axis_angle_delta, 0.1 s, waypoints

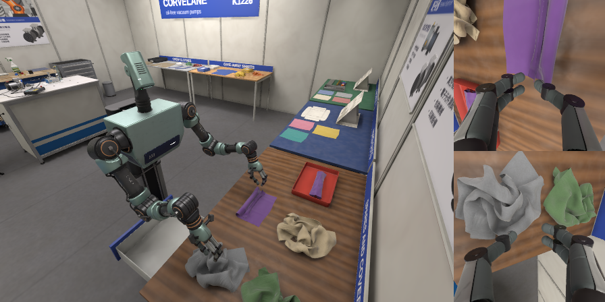R 573 -216 958, 40 1 -91, 91 1 40, 40, tips 0 -29 146, 12 28 147, -12 28 146. L 529 328 887, 38 -3 -93, -93 -2 -38, 14, tips 0 16 145, 12 -15 147, -12 -15 146. Base. Camera 873 -543 1716, -46 70 -55, 84 55 -2

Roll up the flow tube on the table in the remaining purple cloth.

right position: 0.0 -0.1 0.0; rotation: 0.98 -0.17 -0.03 0.1; gripper: 4.0; thumb: 0.0 0.0 0.0; index: 0.0 0.0 0.0; middle: 0.0 0.0 0.0
left position: 0.0 -0.4 -0.1; rotation: 0.01 -1.00 0.00 1.2; gripper: 1.2; thumb: 0.0 -0.3 0.0; index: 0.0 0.3 0.0; middle: 0.0 0.3 0.0
base: -0.1 0.1 0.0
